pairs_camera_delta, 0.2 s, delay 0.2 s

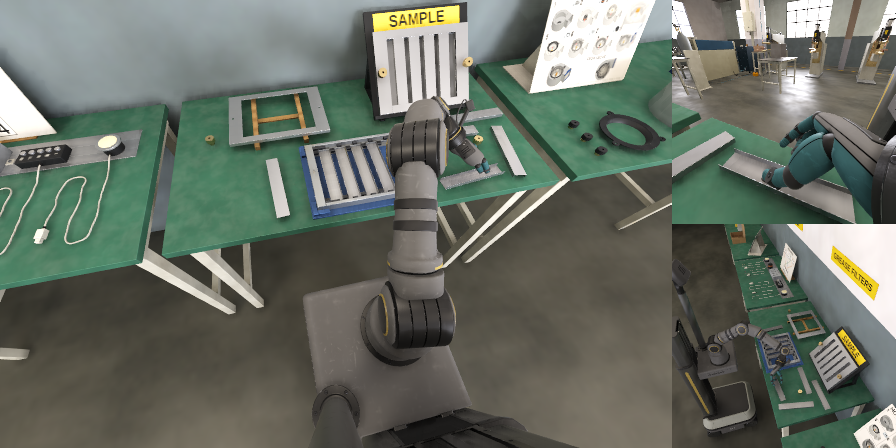R 414 -170 728, 67 17 72, 31 82 -48, 23, tips 13 14 105, 13 64 105, 6 36 62. Base. Camera 601, 0 -50 -87

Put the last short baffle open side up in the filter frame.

position x=+1 y=+2 z=+2 rotation rx=+0.1 ry=+0.3 rz=+0.2 grip=+1 thumb thumb_x=+0 thumb_y=+0 thumb_z=+0 index index_x=+0 index_y=+0 index_z=+0 middle middle_x=+0 middle_y=+0 middle_z=+0 | base forward=+0 left=+0 turn_left=+0.0
